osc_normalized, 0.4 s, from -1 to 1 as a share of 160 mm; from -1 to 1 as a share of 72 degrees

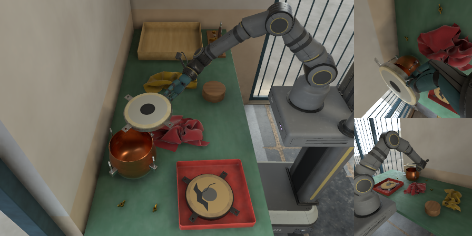R 637 40 255, 64 76 13, 17 2 -99, 0, tips 14 36 103, 18 46 103, 4 46 104. Base. Camera 582 821 945, 1 -69 -73, -100 -1 0

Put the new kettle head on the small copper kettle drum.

[0.299, 0.353, -0.001, -0.004, 0.001, 0.004, 1.00, 0.000, 0.000, 0.000, 0.000, 0.000, 0.000, 0.000, 0.000, 0.000, 0.000, 0.000, 0.000]
